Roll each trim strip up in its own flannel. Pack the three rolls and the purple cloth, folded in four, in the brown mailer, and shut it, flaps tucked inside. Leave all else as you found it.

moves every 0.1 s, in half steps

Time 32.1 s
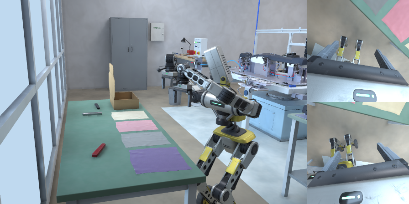C514 R528593715500600500437500577110e541566780 L543601643500600500436500577110e598578608

hold
R500496500 L500498500
R500490500e500490500 L500490500e500490500
R500480500e500478500 L500478500e500478500
R500470500e498468501 L501468502e500468500
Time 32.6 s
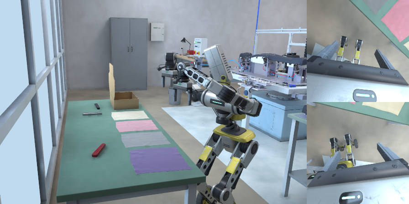C514 R528590715500600500437500577110e541564780 L543597643500600500436500577110e598575608

R500460500e500460500 L500460500e500460500
R500452500e501454497 L500452500e501454502
R500446500e503452497 L500448500e499452504
R500452500e501456497 L500454500e499456503
R500460500e500460500 L500458500e500460500
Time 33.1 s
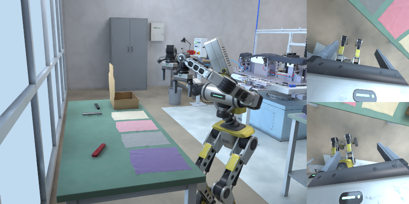C514 R528577715500600500437500577110e542552779 L543585643500600500436500577110e598564609

R500462500e500460500 L500460500e500460500
R500458500e500458500 L500458500e500458500
R500456500e500456500 L500458500e500458500
R500460500e500458500 L500460500e499458498
R500460500e500458500 L500460500e500458500
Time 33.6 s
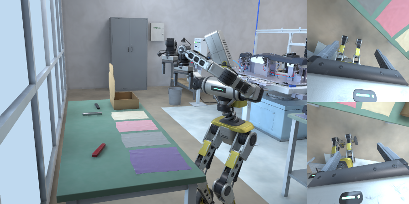C514 R528566715500600500437500577110e542540779 L543573643500600500436500577110e598552609

R500458500e500458500 L500458500e500458500
R500458500e500460500 L500460500e500458500
R500460500e500460500 L500460500e500460500
R500460500e500460500 L500458500e500460500
R500458500e500458500 L500458500e500460500
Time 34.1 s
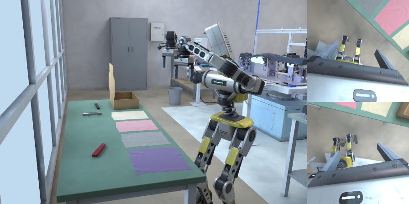C514 R528554715500600500437500577110e542529779 L543562643500600500436500577110e598541609

R500460500e500460500 L500462500e499460498
R500460500e500460500 L500460500e500460500
R500462500e500460500 L500460500e500460500
R500462500e500460500 L500460500e500460500
R500460500e500460500 L500460500e500460500
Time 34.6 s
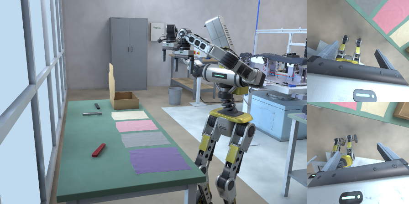C514 R528543715500600500437500577110e542518779 L543551643500600500436500577110e598530609

R500462500e498462501 L500464500e501462497
R500472500e497466503 L500472500e500466494
R500484500e497478503 L500484500e500478494
R500492500
L500498500
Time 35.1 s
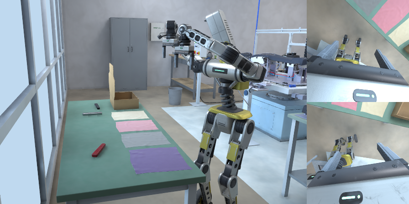C514 R528538715500600500437500577110e541511780 L543546643500600500436500577110e598523608

R500498500
hold
hold
hold
B500500495
B500500488
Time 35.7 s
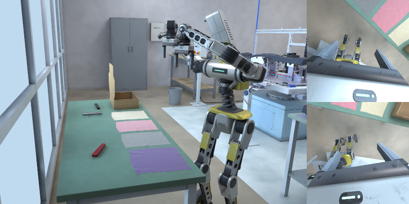C514 R528538715500600500437500578110e542511780 L543546644500600500437500578110e597523608

B500500478
B500500469
B500500461
R501500502 L498500501 B500500454
B500500446
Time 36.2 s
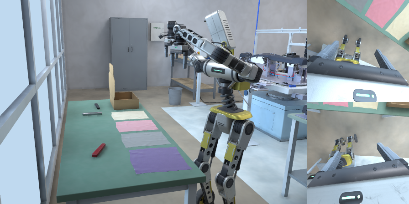C514 R531538729500600500449500586110e552511790 L536546656500600500448500586110e586523613

L499500503 B500500439
B500500433
R501500502 L501498502 B500500429
B500500425
B500500421
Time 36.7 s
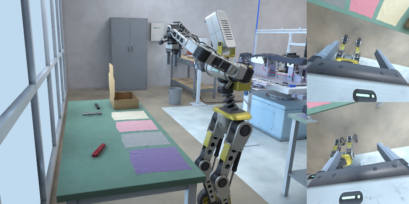C514 R543538754500600500473500596110e578512806 L528546682500600500473500596110e566523627

B500500419
B500500418
B500500418
B500500419
B500500421
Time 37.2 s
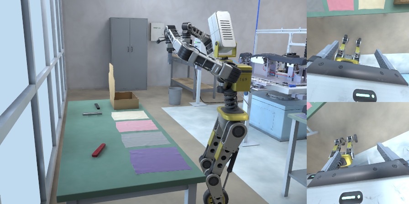C514 R563538777500600500504500600110e613512816 L527546713500600500503500600110e547523649

B500500424
B500500427
B500500432
B500500438
B500500445
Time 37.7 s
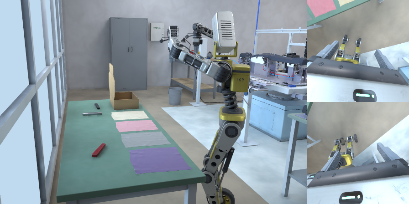C514 R585538791500600500529500596110e645512816 L535546738500600500529500596110e536523672

B500500452
L499500498 B500500460
B500500468
R497498499 B500500476
B500500485
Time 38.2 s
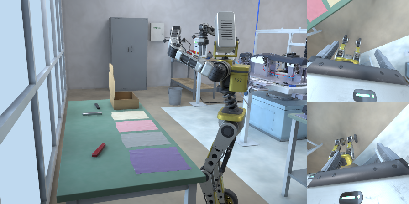C514 R597538795500600500541500591110e661511812 L540546750500600500541500591110e533523685

R497500499 L497500499
B506500499
B516500500
B528500500
B539500500
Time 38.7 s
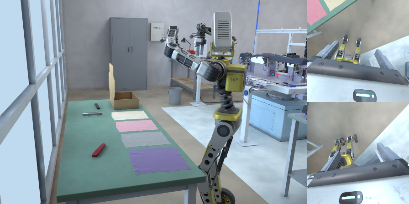C514 R590538799500600500542500591110e656511814 L533546753500600500541500591110e527523688

B548500500
L498502501 B555500500
B561500500
B565500499
B566500499
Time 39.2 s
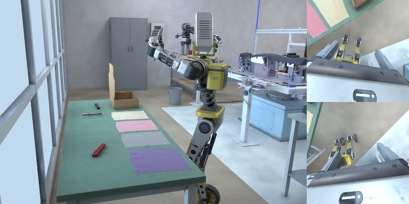C514 R561538812500600500542500591110e629511827 L504546767500600500541500591110e500523701

B565500500
B562500500
B558500500
B551500500
B543500500
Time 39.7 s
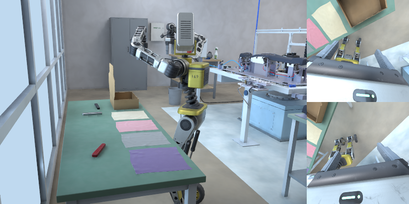C514 R532538825500600500542500591110e599511840 L475546780500600500541500591110e470523715

B533500500
B522500500
B510500500
hold
hold
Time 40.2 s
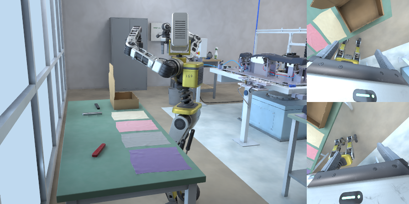C514 R525538828500600500542500591110e589511845 L468546783500600500541500591110e460523719

hold
hold
L499500477500498500460e491494474
L498500450500496500460e482482443
L494502420500494500460e478474410
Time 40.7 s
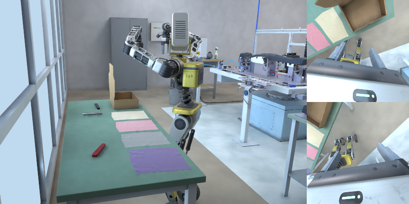C514 R525538828500600500542500591110e590511845 L468546776500600500540500592070e459521713

L492506401500492500488e481470388
L490508396500490500500e493468380
L486510397499490498500e504470382
L481512403499490498500e503490393
L478514410499492498500e500510407
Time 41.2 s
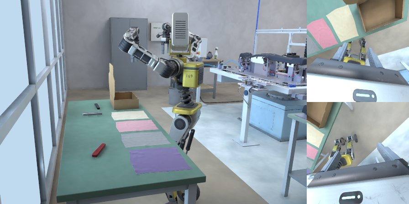C514 R525538828500600500542500591110e590511845 L464549749500600501531500595060e457515682

L474518418499492498500
L470520426498490501500
L467520435498490501500
L462520445498492501500
L456522458500490500500
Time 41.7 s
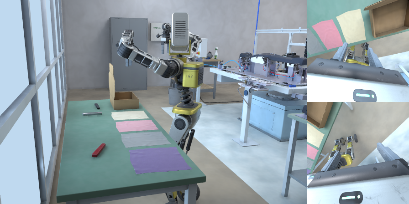C514 R525538828500600500542500591110e590511845 L455554731500600500524500597060e457522664

L452526466500488500500
L445530470500488500500
L440536472498486501500
L435542471498486501500
L433548472500486500500
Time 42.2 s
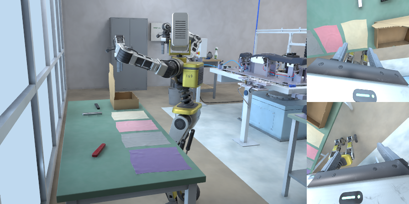C514 R525538828500600500542500591110e590511845 L439564723500600500511500599060e457529657

L429554472500486500500e500522483
L427558472500486500500
L430560473501486502500
L432562475501488502500
L435562478501488502500
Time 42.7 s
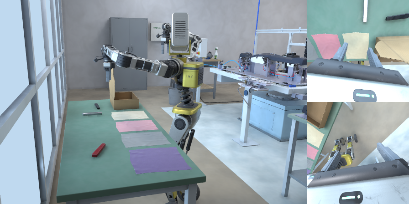C514 R525538828500600500542500591110e590511845 L420580716500600500499500600060e456536654

L438564481500486500500
L444564483498486501500
L447562488499488503500
L451564498501488502500
L453568505500488500500
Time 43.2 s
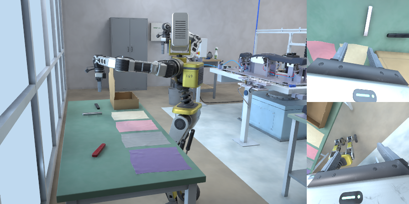C514 R525538828500600500542500591110e590511845 L405598713501600500486500599060e453544657

L453570512500488500500
L453572518501488502500
L455574524501488502500
L459572527501490502500
L466560524501492502500
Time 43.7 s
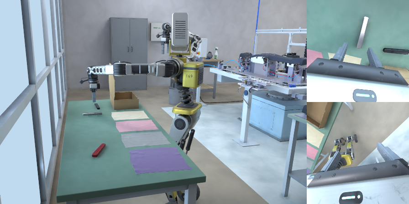C514 R525538828500600500542500591110e590511845 L394617718501600500476500597060e448553670

L477542519501494502500
L489522510500496500500
hold
L501500502
L500500500501500502500
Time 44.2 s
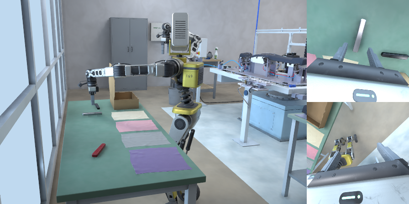C514 R525538828500600500542500591110e590511845 L391622720500600500474500597060e447556675

hold
hold
L498516501500500500485
L496534501
L497550503
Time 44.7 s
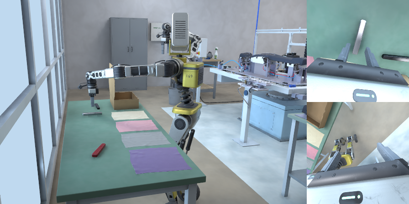C514 R525538828500600500542500591110e590511845 L391627720500600500474500596045e447558676

L495556504e500522519
L496552501
L498542501
L500534500
L500526500
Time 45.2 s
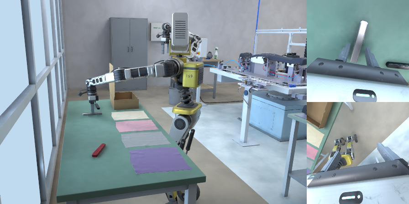C514 R525538828500600500542500591110e590511845 L390639720500600500474500596045e447564680

L500516500
L500510500
hold
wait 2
L500498500500500500460
L500500500500500500460
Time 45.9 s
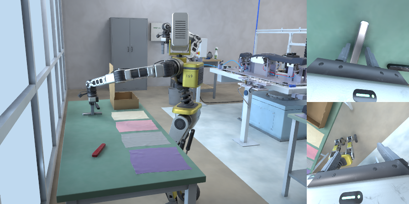C514 R525538828500600500542500591110e590511845 L390640720500600500474500596045e447565681

L500500500500500500460
L500500500500500500490
L500500500500500500490
L500500500500500500490
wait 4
L505480496500504500500
L510460492500508500500
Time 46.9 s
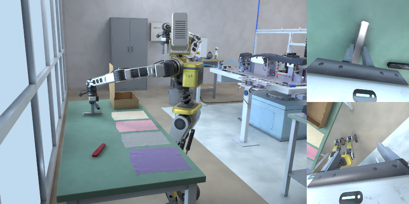C514 R525538828500600500542500591110e590511845 L391638720500600500476500597025e447564679

L519448487500512500500
L528450484499518498500
L538458481499526498500e508468449
L545468478499530498500
L553474475500530500500
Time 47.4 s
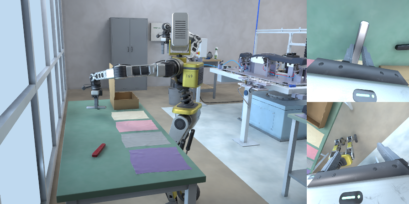C514 R525538828500600500542500591110e590511845 L401626715500600500497500600025e449556666

L557476476500530500500
L562478477499530498500
L564480478499532498500
L567482479499532498500
L568486481501530497500
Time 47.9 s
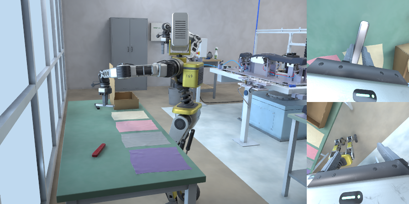C514 R525538828500600500542500591110e590511845 L418621709500600500526500596025e455553650

L567488485499530498500e525490462
L566492490500530500500e522492467
L564494497500530500500e518498473
L561496500499530498500e515498482
L555498506499532498500
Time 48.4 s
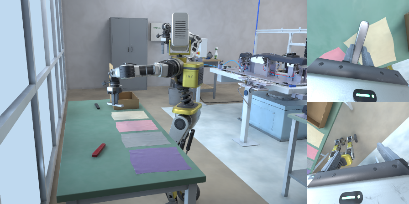C514 R525538828500600500542500591110e590511845 L435619707500600500553500585025e461552642

L553500513499532498500
L552502516500530500500
L552506516500530500500
L553508518500530500500
L551510520499530498500
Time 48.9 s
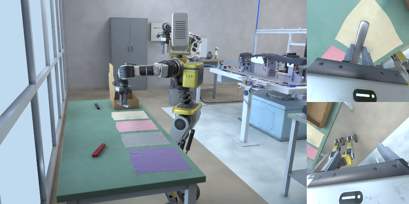C514 R525538828500600500542500591110e590511844 L449620712499600499575501566025e461553642

L552512522499530498500
L553514524502532499500
L551518527502532499500
L550520529500530500500
L547522532500530500500
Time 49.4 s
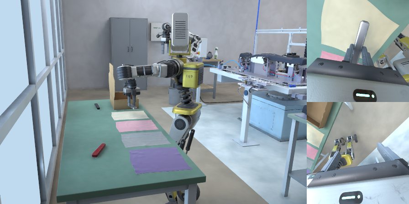C514 R525538828500600500542500591110e590511844 L463625719500600500591501542025e457555648

L546522535500530500500e475508549
L538520531500524500500e477504544
L529514522500518500500
L515508512
hold
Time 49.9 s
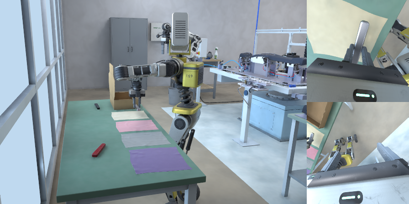C514 R525538828500600500542500591110e590511845 L471629725500600500596501526025e452557658

hold
hold
L495510498
L492520494
L489530493
L489534493502500499500
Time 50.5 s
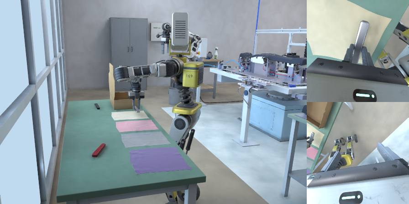C514 R525538828500600500542500591110e590511845 L469633724500600500596500526025e452558657

L492530496
L495524498
L497520499
L500516500
L500508500
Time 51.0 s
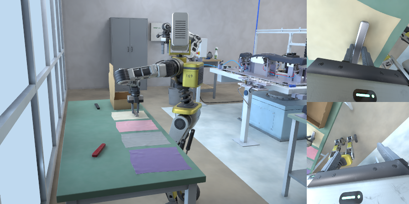C514 R525538828500600500542500591110e590511845 L468640724500600500596500526025e453562657

L500504500
hold
hold
hold
L498500501500500500525
hold
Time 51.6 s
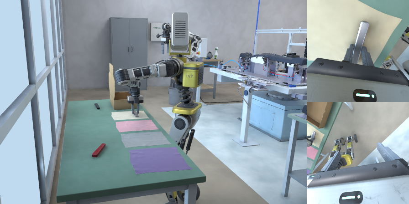C514 R525538828500600500542500591110e590511845 L468640724500600500596500526027e453562657

hold
hold
hold
hold
L501478497500500500505
L498456494
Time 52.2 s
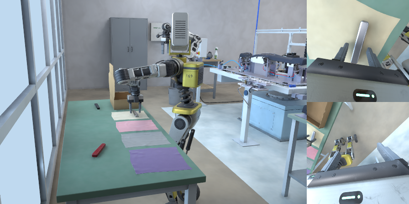C514 R525538828500600500542500591110e590511845 L468637723500600501596500527055e453561656

L492442490
L487442486502500499500
L471448476507496502500
L453458468512492504500
L433466460515492506500
